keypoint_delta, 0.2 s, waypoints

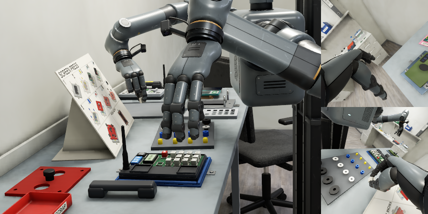R -87 328 1571, 16 98 -9, 27 -13 -95, 0, tips 16 35 124, 25 59 125, 6 44 69, -13 41 62. L 31 212 783, 1 100 -2, 41 1 91, 96, tips 17 13 122, 29 -106 123, 6 -107 125, -18 -107 121. Base. Camera 460, -1 23 97, 100 6 0

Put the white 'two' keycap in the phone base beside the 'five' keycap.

R510501436509498498510498508t501505499i500495499m500500500r500500500 L500500500t500500500 B500500500
